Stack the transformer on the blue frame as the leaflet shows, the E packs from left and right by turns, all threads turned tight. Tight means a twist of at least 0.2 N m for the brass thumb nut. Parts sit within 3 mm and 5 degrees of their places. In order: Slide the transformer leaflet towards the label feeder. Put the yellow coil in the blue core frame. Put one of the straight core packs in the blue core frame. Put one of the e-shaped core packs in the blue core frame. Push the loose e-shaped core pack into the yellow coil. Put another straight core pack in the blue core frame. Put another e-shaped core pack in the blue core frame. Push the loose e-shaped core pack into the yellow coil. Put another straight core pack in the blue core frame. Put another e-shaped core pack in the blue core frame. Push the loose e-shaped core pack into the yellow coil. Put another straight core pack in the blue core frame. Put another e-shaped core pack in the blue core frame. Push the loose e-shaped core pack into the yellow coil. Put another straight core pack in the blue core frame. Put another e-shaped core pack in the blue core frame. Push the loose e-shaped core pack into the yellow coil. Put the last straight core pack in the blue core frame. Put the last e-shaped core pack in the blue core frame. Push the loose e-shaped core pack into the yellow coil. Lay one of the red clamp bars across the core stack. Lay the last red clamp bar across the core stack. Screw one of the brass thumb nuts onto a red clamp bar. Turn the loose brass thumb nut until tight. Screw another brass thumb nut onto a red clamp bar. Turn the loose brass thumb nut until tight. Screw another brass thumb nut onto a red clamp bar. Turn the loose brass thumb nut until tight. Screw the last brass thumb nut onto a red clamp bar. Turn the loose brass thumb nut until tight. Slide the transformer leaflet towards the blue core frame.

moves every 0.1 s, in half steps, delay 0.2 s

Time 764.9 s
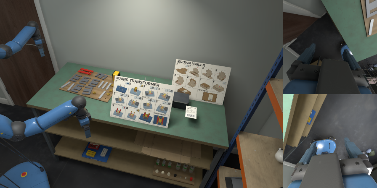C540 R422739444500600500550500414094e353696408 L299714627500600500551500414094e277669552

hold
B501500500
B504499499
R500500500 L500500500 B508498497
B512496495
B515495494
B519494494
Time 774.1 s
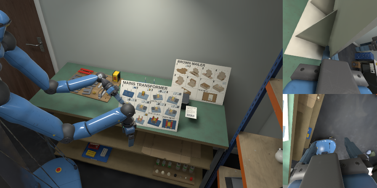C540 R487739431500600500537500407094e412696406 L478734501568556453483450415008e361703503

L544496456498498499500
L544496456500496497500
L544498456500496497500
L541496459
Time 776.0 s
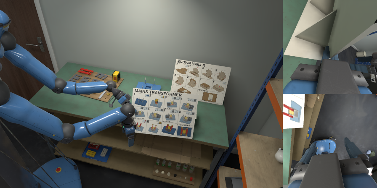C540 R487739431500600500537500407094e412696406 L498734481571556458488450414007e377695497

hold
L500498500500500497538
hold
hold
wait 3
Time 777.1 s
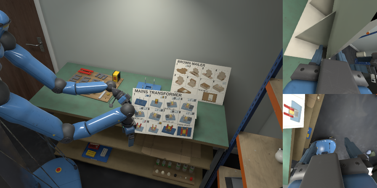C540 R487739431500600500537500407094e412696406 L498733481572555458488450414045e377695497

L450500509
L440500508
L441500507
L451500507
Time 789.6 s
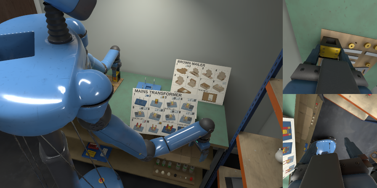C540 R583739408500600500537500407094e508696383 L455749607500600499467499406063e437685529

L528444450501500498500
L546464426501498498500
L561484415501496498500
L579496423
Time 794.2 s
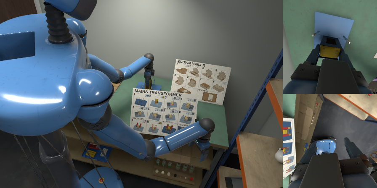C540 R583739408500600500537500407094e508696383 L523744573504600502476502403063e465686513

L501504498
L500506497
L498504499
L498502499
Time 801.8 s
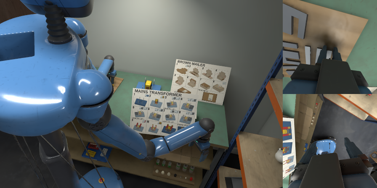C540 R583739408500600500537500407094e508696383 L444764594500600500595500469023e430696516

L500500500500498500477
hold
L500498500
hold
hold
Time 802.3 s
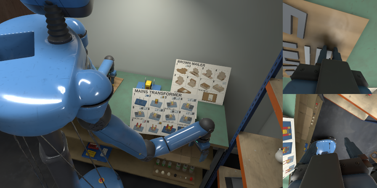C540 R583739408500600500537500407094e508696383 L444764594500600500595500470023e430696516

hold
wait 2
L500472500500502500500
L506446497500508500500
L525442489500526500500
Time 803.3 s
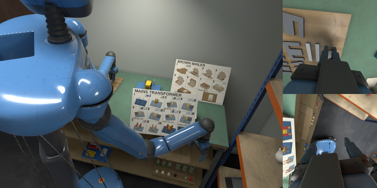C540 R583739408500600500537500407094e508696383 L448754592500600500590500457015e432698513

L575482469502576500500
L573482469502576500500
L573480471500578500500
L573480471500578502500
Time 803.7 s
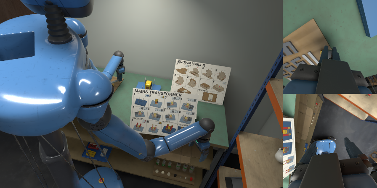C540 R583739408500600500537500407094e508696383 L466748585500600501547501412015e438699510

L573480469500576502500
L573480471500576500500
L573480471502576500500
L573480471502576502500
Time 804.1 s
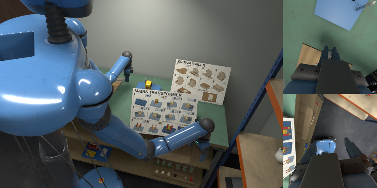C540 R583739408500600500537500407094e508696383 L482744578500600502489502401015e444698508

L573480469500576502500
L573480469500576500500
L573480471502578500500
L573482471502578502500
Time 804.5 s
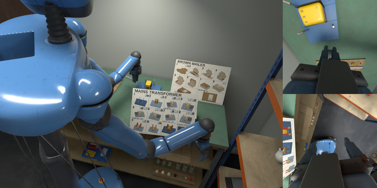C540 R583739408500600500537500407094e508696383 L498740572500600502436502423015e451696507

L573480471502576502500
L571480469502576502500
L569482471502574502500
L560494477502562502500
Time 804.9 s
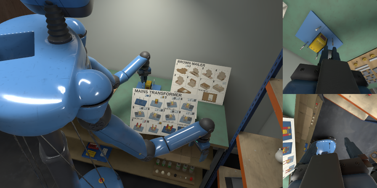C540 R583739408500600500537500407094e508696383 L515736565501600503404502473015e460692507

L546508482504548500500
L525516491506528499500
L508520497504510500500
L500514500502502498500
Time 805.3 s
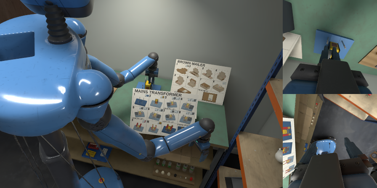C540 R583739408500600500537500407094e508696383 L528735560501600505402500520015e467689506

L498508500
hold
hold
L500498498502500500500
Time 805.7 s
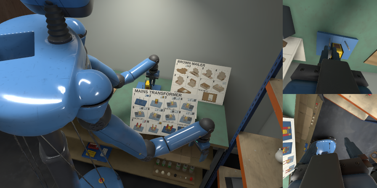C540 R583739408500600500537500407094e508696383 L529738560502600506403501525015e467689505

hold
hold
hold
hold
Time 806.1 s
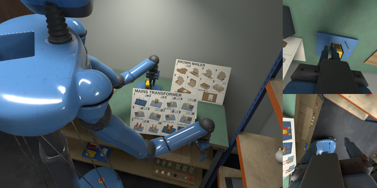C540 R583739408500600500537500407094e508696383 L529738559502600507403500525015e467690505

L500506502500498500500
L500512504
L500512502
L500510500
L500508496
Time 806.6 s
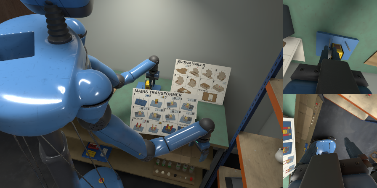C540 R583739408500600500537500407094e508696383 L529740560502600507403500524015e467689505

L497506492
L497512494
L500522498
L500528498498500502500
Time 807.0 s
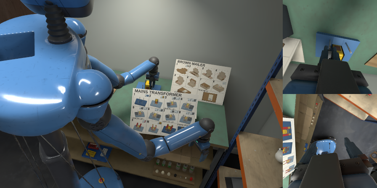C540 R583739408500600500537500407094e508696383 L529742560502600507403500524015e466690504

L498528498496500502500
L500522498492500501500
L500518500490500501500
L500524500492500503500
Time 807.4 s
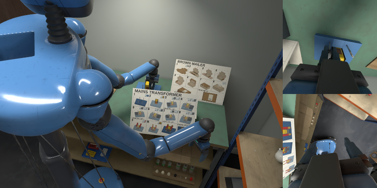C540 R583739408500600500537500407094e508696383 L529748559501600506403500524015e467690505

L498532500
L498532500
L500530500
L500520500
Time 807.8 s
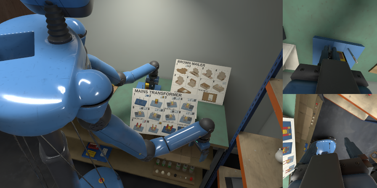C540 R583739408500600500537500407094e508696383 L529753559500600500403499524015e469687507

L498510500
hold
hold
hold
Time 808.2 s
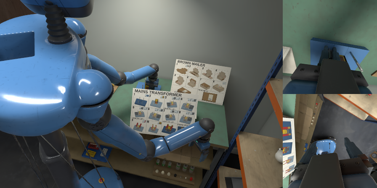C540 R583739408500600500537500407094e508696383 L529758559500600501403500524015e469686508

L500500500498500500510
L500500500498500500508
hold
hold
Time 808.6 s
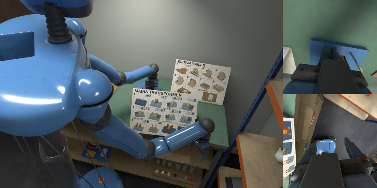C540 R583739408500600500537500407094e508696383 L529758559500600500403500524015e469686508

hold
hold
L500494500
L500472500
L498448500
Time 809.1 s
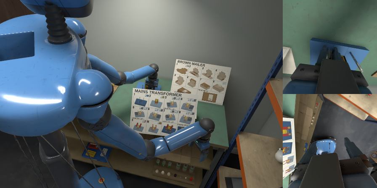C540 R583739408500600500537500407094e508696383 L529759559500600500403500524023e469686508

L498432500
L498426500
L492426501500498500500
L478434501500494500515
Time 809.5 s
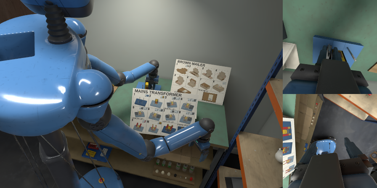C540 R583739408500600500537500407094e508696383 L529749560500600500403500524023e468687507

L440462505500484500500
L402490510500474500500
L378510511500468500500
L370516512500466500500
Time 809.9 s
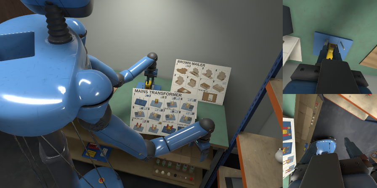C540 R583739408500600500537500407094e508696383 L523735560500600501402500518029e464690507

L370518512502464498500
L373518514504464498500
L373518514504466500500
L370518512502466500500
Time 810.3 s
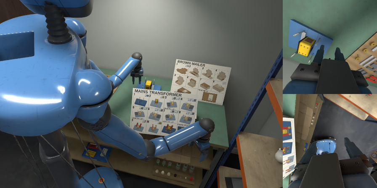C540 R583739408500600500537500407094e508696383 L495738563502600501400502492038e447700501

L370516512500466500500
L370516512498466502500
L370518512498466502500
L371518514500466502500
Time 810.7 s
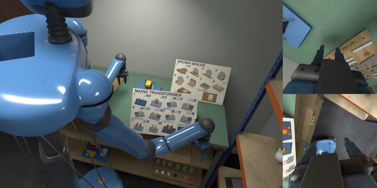C540 R583739408500600500537500407094e508696383 L467742566502600504406504467038e434706494

L371518514498466502500
L372516512494466503500
L372516512494466503500
L370518512498466502500
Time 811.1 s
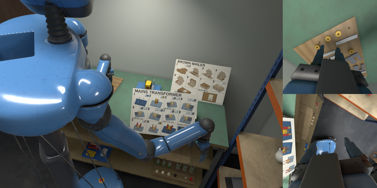C540 R583739408500600500537500407094e508696383 L439745569501600503418502443038e426707491

L371518514500466500500
L371516514500466500500
L371516514500466502500
L377516513500466502500
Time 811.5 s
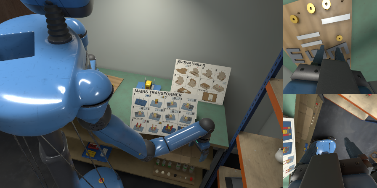C540 R583739408500600500537500407094e508696383 L414749570500600500433500426038e419707493

L399512512500472502500
L425508509500480502500
L450506506500488502500
L470502504500492502500
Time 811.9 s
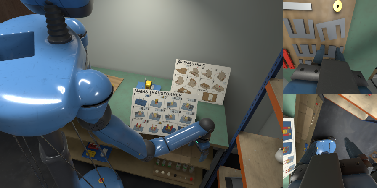C540 R583739408500600500537500407094e508696383 L387752573501600500454501411038e411704499

L484502502
L490500503500498500500
L494500503
hold
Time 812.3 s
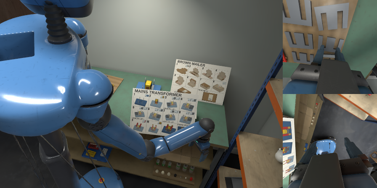C540 R583739408500600500537500407094e508696383 L377753574500600500462500407038e408703501

hold
hold
hold
L504516498
L505532495
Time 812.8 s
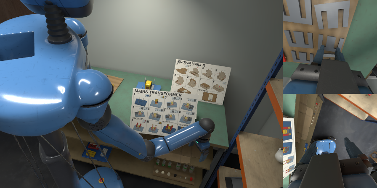C540 R583739408500600500537500407094e508696383 L376754574500600500463500407038e408703501

L505536495500498500500
L504532498
L502528498
L500524500
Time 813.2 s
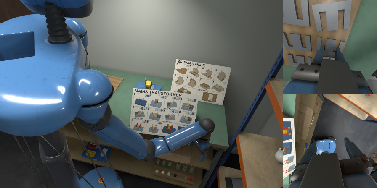C540 R583739408500600500537500407094e508696383 L377759574500600500463500407038e408703500

L496514500
L494502503
L494500503
L494500503
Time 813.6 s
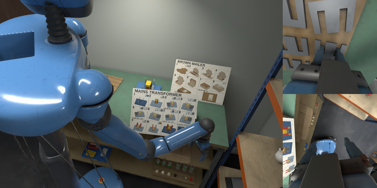C540 R583739408500600500537500407094e508696383 L377764574500600500463500407038e408703500

hold
hold
L498500500500500500462
hold
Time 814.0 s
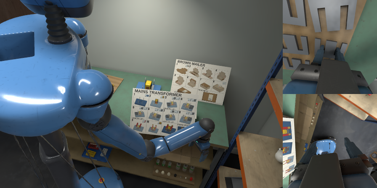C540 R583739408500600500537500407094e508696383 L376764574500600500463500407038e408703501

hold
hold
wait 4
L502472500
L508448501
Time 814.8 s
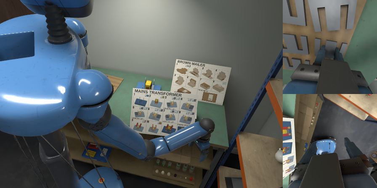C540 R583739408500600500537500407094e508696383 L376764574500600500463500407032e408703501

L536446502
L571458501500498500500
L601474502
L619488504500496500500
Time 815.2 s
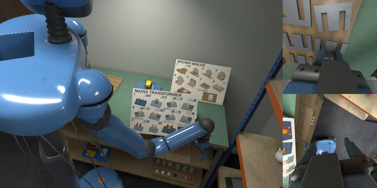C540 R583739408500600500537500407094e508696383 L378757574500600500463500407032e409704500

L626494505
L626496505500496500500
L626496505500496498500
L626494505500496498500
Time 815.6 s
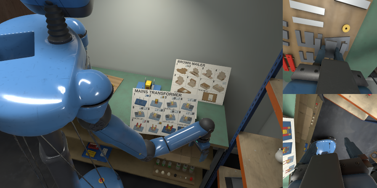C540 R583739408500600500537500407094e508696383 L404753575499600500466500406032e417706497

L626494505500496498500
L625494503500496500500
L626494505500496500500
L628494507500496498500
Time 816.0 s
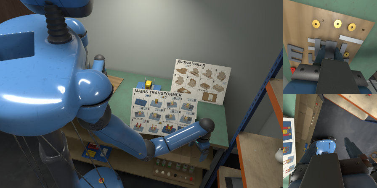C540 R583739408500600500537500407094e508696383 L429752576500600500468500405032e425705497

L627494505500496498500
L626494505
L626494507500496498500
L628494507
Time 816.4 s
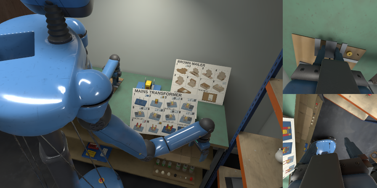C540 R583739408500600500537500407094e508696383 L460751577499600500471500404032e434703502

L626494505502496500500
L617496504502496500500
L589506503
L557516503500498498500
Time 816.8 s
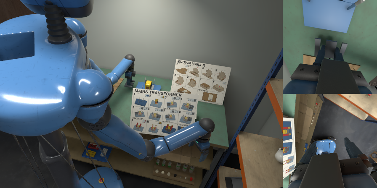C540 R583739408500600500537500407094e508696383 L484751578500600499473499404032e447696509

L529520503
L508516503
L500512502
L498506500
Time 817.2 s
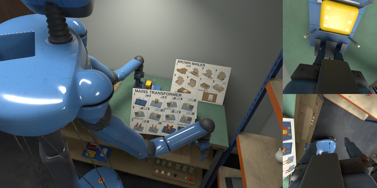C540 R583739408500600500537500407094e508696383 L502754578500600500476500403032e455691514

hold
hold
hold
hold
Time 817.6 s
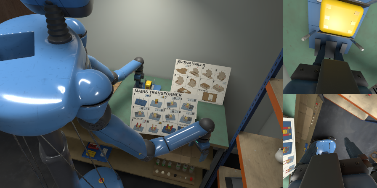C540 R583739408500600500537500407094e508696383 L502757578500600500476500403032e456690514

hold
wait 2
L506502499
L512506497
L516504496
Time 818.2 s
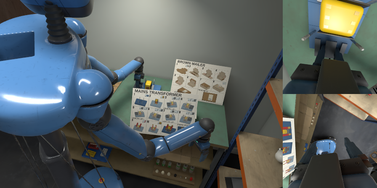C540 R583739408500600500537500407094e508696383 L502756578500600500476500403032e456690514

L518502496
L520500496
L517500494
L515498494
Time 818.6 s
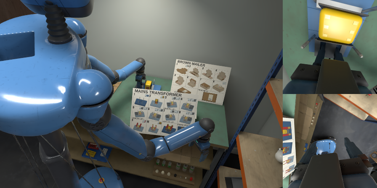C540 R583739408500600500537500407094e508696383 L505758578500600500475500403032e458689515

L514498496
L512498497
L512496497
L513496494
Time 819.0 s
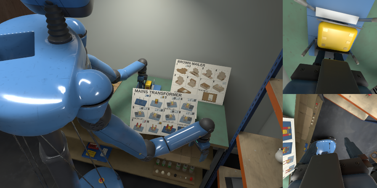C540 R583739408500600500537500407094e508696383 L509759577500600500476500403032e460687515

L515498494
L516498496
L514498496
L508498497
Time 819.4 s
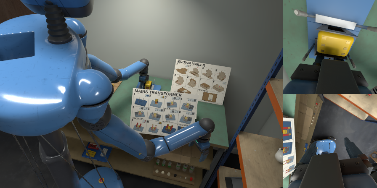C540 R583739408500600500537500407094e508696383 L512759576500600500476500403032e462686515

L504498498
hold
hold
hold
